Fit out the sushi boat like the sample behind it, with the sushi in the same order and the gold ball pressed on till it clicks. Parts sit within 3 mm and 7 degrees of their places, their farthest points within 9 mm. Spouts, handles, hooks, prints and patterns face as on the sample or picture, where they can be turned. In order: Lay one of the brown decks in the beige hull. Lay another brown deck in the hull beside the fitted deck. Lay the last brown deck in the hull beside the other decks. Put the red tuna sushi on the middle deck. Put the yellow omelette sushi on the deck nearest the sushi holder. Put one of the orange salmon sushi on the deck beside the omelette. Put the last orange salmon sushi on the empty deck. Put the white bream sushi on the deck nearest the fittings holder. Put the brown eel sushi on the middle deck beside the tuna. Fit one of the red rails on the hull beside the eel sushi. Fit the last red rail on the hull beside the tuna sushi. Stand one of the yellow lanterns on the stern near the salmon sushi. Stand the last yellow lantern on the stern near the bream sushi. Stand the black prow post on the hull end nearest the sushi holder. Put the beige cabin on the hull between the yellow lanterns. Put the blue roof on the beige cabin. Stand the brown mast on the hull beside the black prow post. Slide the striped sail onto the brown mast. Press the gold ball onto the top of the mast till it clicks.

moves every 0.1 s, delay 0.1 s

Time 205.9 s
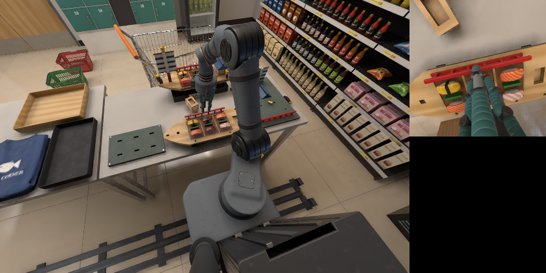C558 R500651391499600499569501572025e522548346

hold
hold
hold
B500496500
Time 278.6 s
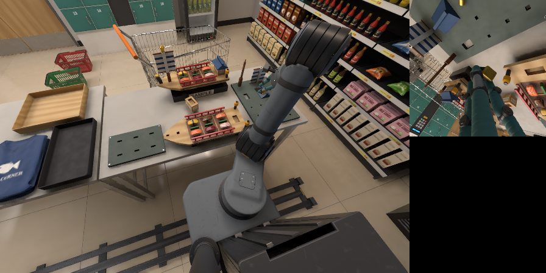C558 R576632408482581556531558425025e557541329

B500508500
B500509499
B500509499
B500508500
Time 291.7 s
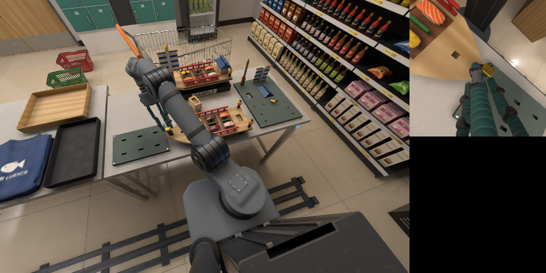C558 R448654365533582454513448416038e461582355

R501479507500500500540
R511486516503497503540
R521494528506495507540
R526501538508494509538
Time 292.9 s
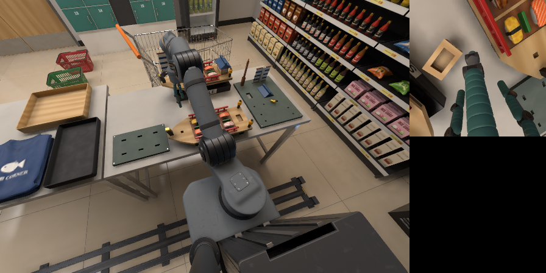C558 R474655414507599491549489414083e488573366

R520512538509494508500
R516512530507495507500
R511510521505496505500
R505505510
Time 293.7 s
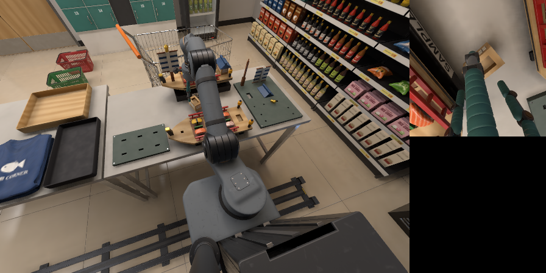C558 R481660426499600500555501417083e497574370

R497488501
R496483501
R498489500
R500497500
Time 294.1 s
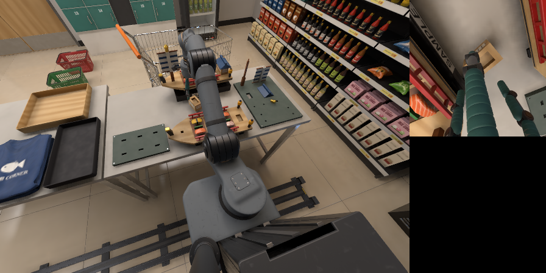C558 R480655426499600501555501417083e496574370

hold
hold
hold
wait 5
R500506500
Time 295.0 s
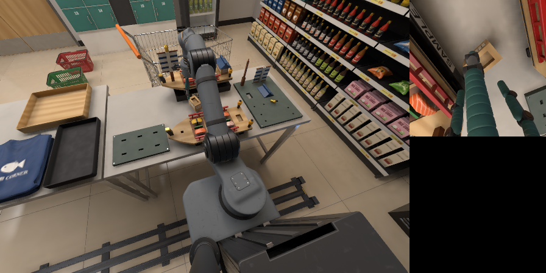C558 R480655426499600501555501417083e496574370

R501511499
R501512500
R501509500499500500500
R501505500
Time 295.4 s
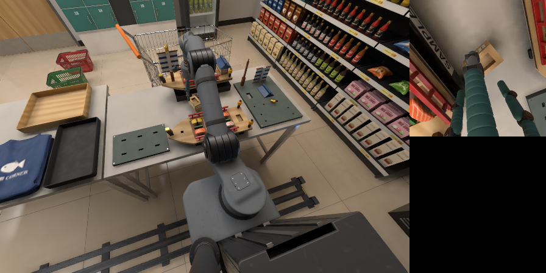C558 R480659426499600500555501417083e496575371

R501502500
hold
hold
hold
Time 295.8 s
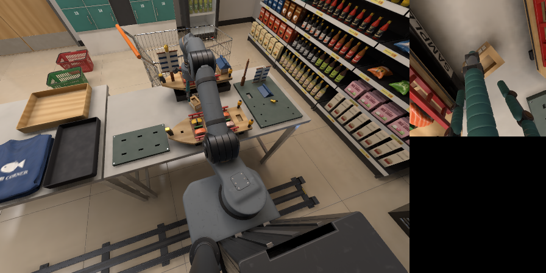C558 R480660426499600499555500417083e496576371

hold
R499490501501500499500
R499482501
R499486500
hold
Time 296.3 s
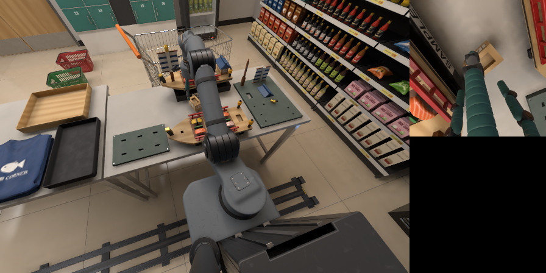C558 R480655426500600501555501417083e496574370

hold
hold
R500500500
hold
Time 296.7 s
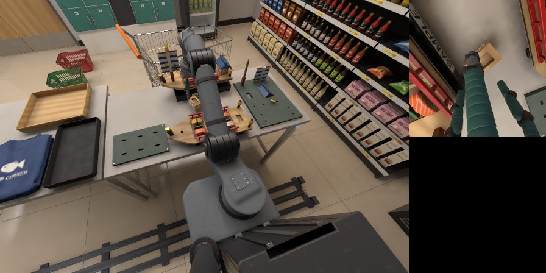C558 R480655426500600500555501417083e496574370

hold
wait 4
R500505500
R501511500
R501512499
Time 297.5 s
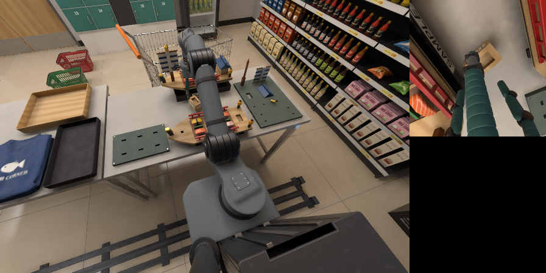C558 R480656426500600500555501417083e496575370

R501510499
R501505500
hold
hold
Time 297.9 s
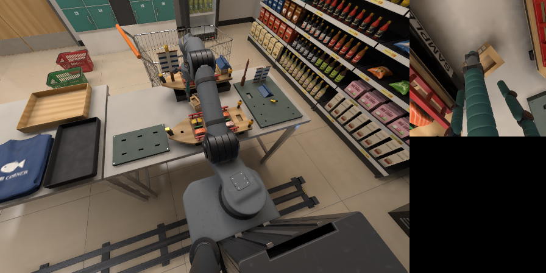C558 R480660426500600500555500417083e496575370

hold
R500491501499500501500
R499483502
R500487501
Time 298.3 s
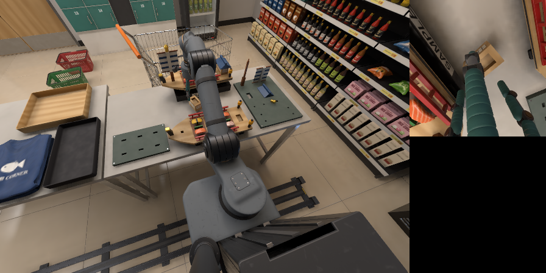C558 R480655427499600500555501417083e497575371

hold
R500500500
hold
hold
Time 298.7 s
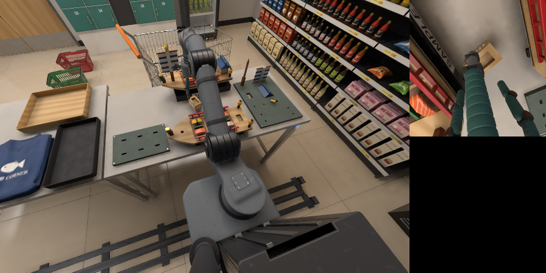C558 R480655427499600499555500417083e497575371

hold
hold
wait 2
R500505500
R500511499
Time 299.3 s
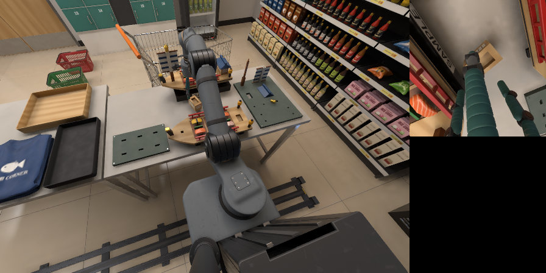C558 R480656427499600499555500417083e497575371

R500512499
R500509499
R500505499
R500502500
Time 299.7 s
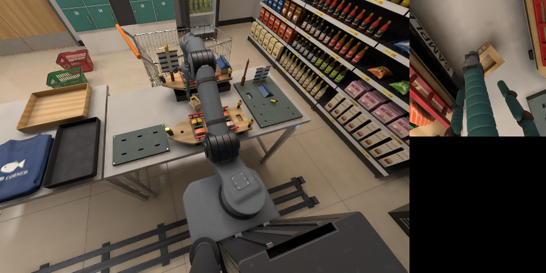C558 R480660426499600499555500417083e496576371

hold
hold
R500490501501500499500
R499482501
R499486500
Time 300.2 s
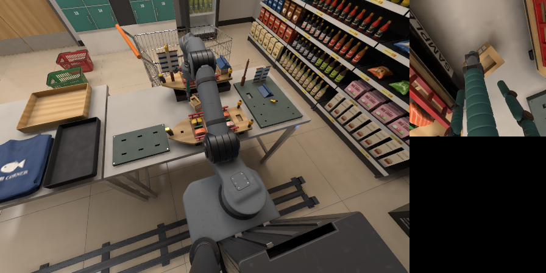C558 R480656427500600500555501417083e496575370

hold
hold
hold
hold
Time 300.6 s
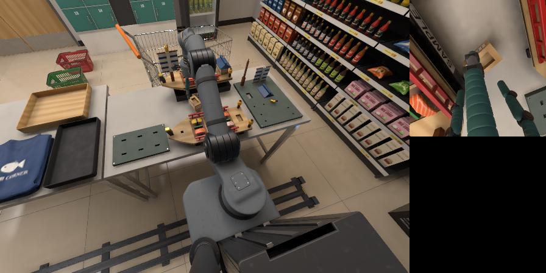C558 R480655426500600500555500417083e496574370

hold
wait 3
R500505500
R500510500
R500512499
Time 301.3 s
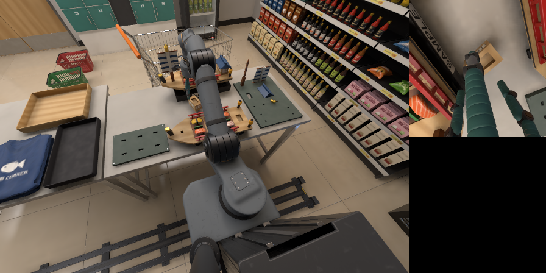C558 R480658426500600500555500417083e496575370

R500510499
R501505500
R501502500
hold
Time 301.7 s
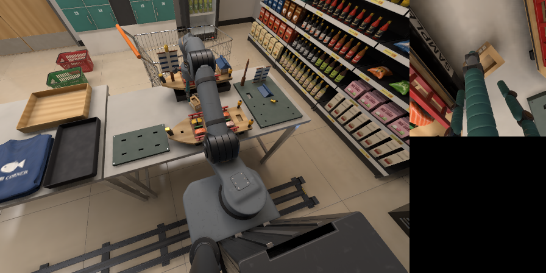C558 R480660426500600500555500417083e496575371

hold
R500490500499500501500
R500482501
R500487501
hold
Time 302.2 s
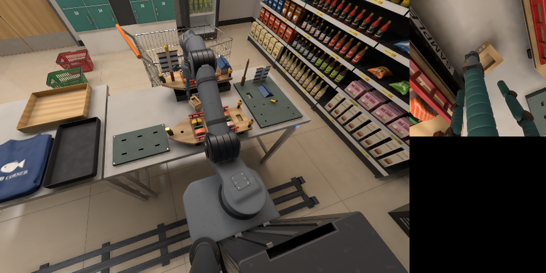C558 R480655427499600500555500417083e497575371

R500500500
hold
hold
hold
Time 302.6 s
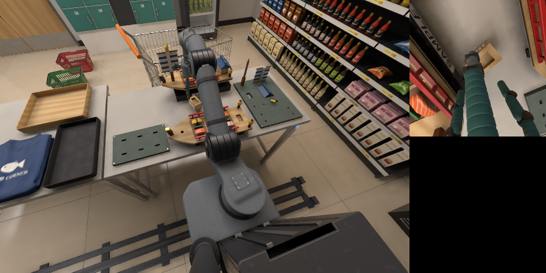C558 R480655427499600499555500417083e497575371

hold
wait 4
R500506500
R500511499
R500512499
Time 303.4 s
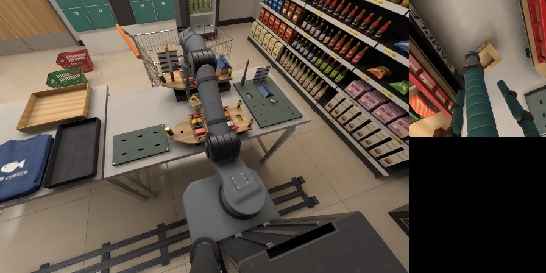C558 R480657426499600499555500417083e497575371

R500509500
R500505500
R500502500
hold
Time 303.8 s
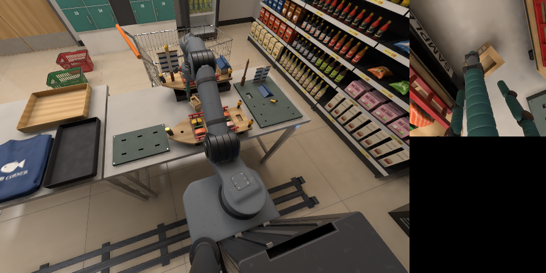C558 R480660426499600499555500417083e497576371

hold
hold
hold
R499490500501500499500
R498481501
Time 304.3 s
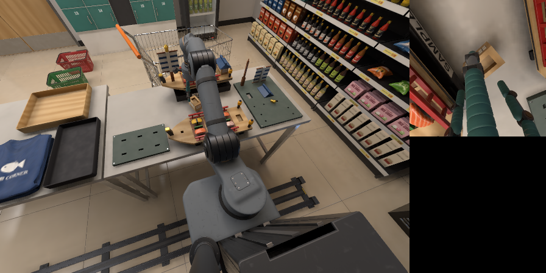C558 R480658426499600500555500417083e496575370

R498486500
R500496500
hold
hold
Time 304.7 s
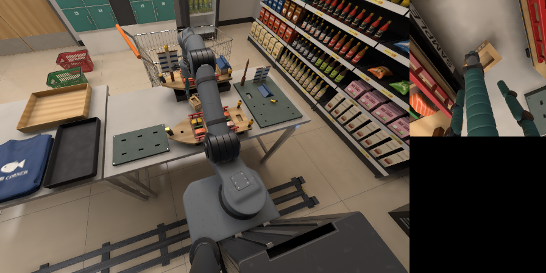C558 R480655426500600500555500417083e496574370

hold
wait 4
R500505500
R501511500
R501512499
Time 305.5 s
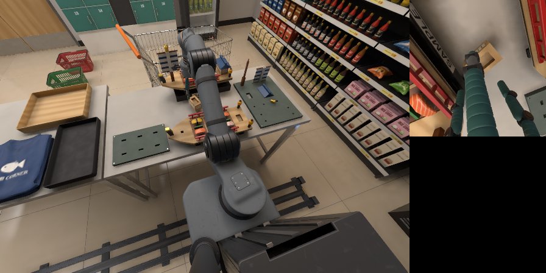C558 R480657426500600500555500417083e496575370

R501510499499500501500
R500506500
R501502500500500500500
hold
